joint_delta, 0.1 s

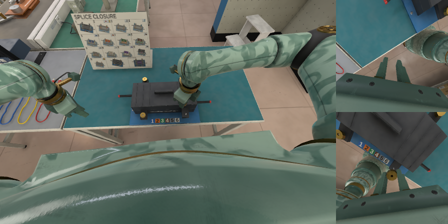R joints 83 33 -98 124 104 -100 79, 334 -102 174, 1 0 -100, 70 -71 0, 27. L joints 53 76 -64 130 106 -102 33, 331 329 184, 1 -1 -100, -77 -64 0, 24. Torso joints 401. Base. Camera 105 -6 614, 40 -4 -92, -10 -99 0

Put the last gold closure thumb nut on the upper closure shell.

R500501500500500500498490 L501499500500500498502500 B498512468
